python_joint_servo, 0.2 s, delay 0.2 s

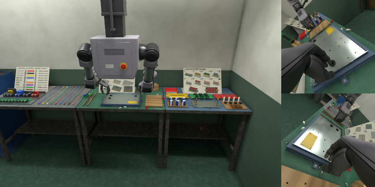R joints 22 -6 82 29 -96 -75, 511 -133 880, 0 -3 -100, 15 99 -3, 20, tips 15 29 125, 22 64 126, 5 65 125, -12 65 122, -32 66 110. L joints 26 10 71 45 -98 -88, 515 256 865, 0 3 -100, 0 100 3, 20, tips 15 -29 124, 22 -64 126, 5 -64 125, -12 -65 122, -32 -65 109. Torso joints 552. Base. Camera -1154 -229 1599, 91 6 -40, 6 -100 -1
right.servo_j([0.378, -0.102, 1.436, 0.510, -1.676, -1.303])
right.gripper.move(0.020)
right.move_thumb(0.015, 0.029, 0.125)
right.move_index(0.022, 0.064, 0.126)
right.move_middle(0.005, 0.065, 0.125)
right.move_ring(-0.012, 0.065, 0.122)
right.move_little(-0.032, 0.066, 0.110)
left.servo_j([0.462, 0.173, 1.247, 0.779, -1.715, -1.533])
left.gripper.move(0.020)
left.move_thumb(0.015, -0.029, 0.124)
left.move_index(0.022, -0.064, 0.126)
left.move_middle(0.005, -0.064, 0.125)
left.move_ring(-0.012, -0.065, 0.122)
left.move_little(-0.032, -0.065, 0.109)
torso.move(0.552)
base.move(0.000, 0.000, 0.000)

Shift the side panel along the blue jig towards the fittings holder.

right.servo_j([0.445, -0.164, 1.272, 0.464, -1.661, -1.445])
right.move_ring(-0.013, 0.065, 0.122)
left.servo_j([0.465, 0.172, 1.242, 0.777, -1.715, -1.539])
left.move_ring(-0.013, -0.064, 0.122)
left.move_little(-0.032, -0.066, 0.109)
